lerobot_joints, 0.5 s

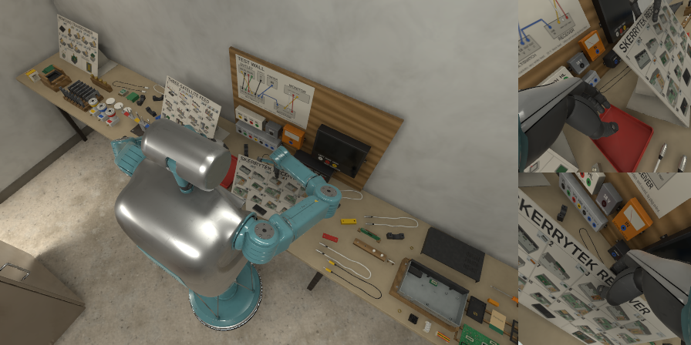R joints 71 22 -95 89 -126 69 -114, 452 -60 233, -31 -5 -95, 94 15 -31, 0, tips 15 44 120, 18 55 123, 4 57 123. L joints 16 54 -39 99 68 -41 0, 409 253 187, -12 -24 -96, -90 45 0, 32, tips 15 -24 124, 21 -70 126, 4 -70 125. Torso joints 521. Base. Camera -210 -387 1418, 45 29 -84, 55 -83 1
{"right_j1.pos": 71.0, "right_j2.pos": 21.6, "right_j3.pos": -94.9, "right_j4.pos": 88.8, "right_j5.pos": -126.3, "right_j6.pos": 69.3, "right_j7.pos": -114.0, "right_grip.pos": 0, "right_thumb_x.pos": 15.2, "right_thumb_y.pos": 43.8, "right_thumb_z.pos": 120.4, "right_index_x.pos": 17.8, "right_index_y.pos": 55.4, "right_index_z.pos": 123.0, "right_middle_x.pos": 4.1, "right_middle_y.pos": 56.7, "right_middle_z.pos": 122.6, "left_j1.pos": 16.3, "left_j2.pos": 53.8, "left_j3.pos": -38.7, "left_j4.pos": 98.6, "left_j5.pos": 67.7, "left_j6.pos": -41.2, "left_j7.pos": 0.0, "left_grip.pos": 33, "left_thumb_x.pos": 15.3, "left_thumb_y.pos": -23.6, "left_thumb_z.pos": 124.3, "left_index_x.pos": 21.2, "left_index_y.pos": -70.3, "left_index_z.pos": 125.5, "left_middle_x.pos": 4.0, "left_middle_y.pos": -70.2, "left_middle_z.pos": 125.0, "t1.pos": 520.6, "forward.pos": 0.0, "left.pos": 0.0, "turn_left.pos": 0.0}

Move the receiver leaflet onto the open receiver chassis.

{"right_j1.pos": 71.2, "right_j2.pos": 23.3, "right_j3.pos": -95.2, "right_j4.pos": 93.4, "right_j5.pos": -128.3, "right_j6.pos": 70.3, "right_j7.pos": -111.0, "right_grip.pos": 0, "right_thumb_x.pos": 19.4, "right_thumb_y.pos": 67.3, "right_thumb_z.pos": 108.9, "right_index_x.pos": 19.7, "right_index_y.pos": 33.7, "right_index_z.pos": 113.9, "right_middle_x.pos": 5.1, "right_middle_y.pos": 48.7, "right_middle_z.pos": 119.6, "left_j1.pos": 16.3, "left_j2.pos": 53.9, "left_j3.pos": -38.7, "left_j4.pos": 98.7, "left_j5.pos": 67.6, "left_j6.pos": -41.2, "left_j7.pos": 0.1, "left_grip.pos": 33, "left_thumb_x.pos": 15.2, "left_thumb_y.pos": -23.4, "left_thumb_z.pos": 124.3, "left_index_x.pos": 21.1, "left_index_y.pos": -71.1, "left_index_z.pos": 125.2, "left_middle_x.pos": 4.0, "left_middle_y.pos": -70.4, "left_middle_z.pos": 125.1, "t1.pos": 520.6, "forward.pos": 0.0, "left.pos": 0.2, "turn_left.pos": 0.0}
